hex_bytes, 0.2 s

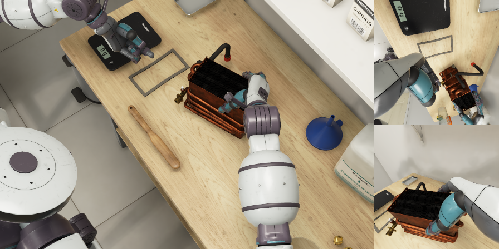R 102 1295 725, -47 82 34, 59 0 81, 113, tips 21 -3 153, 32 131 153, 8 130 154. L -158 1259 846, 84 17 -51, 14 -98 -10, 0, tips 29 -54 100, 26 -59 153, 8 -54 93. Camera 1464, -3 90 44, 100 3 0

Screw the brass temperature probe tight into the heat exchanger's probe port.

8327FD73F80080080014D8057EF7F880180E7F28008008008008007FF800800800FFF800800800800800800800800800
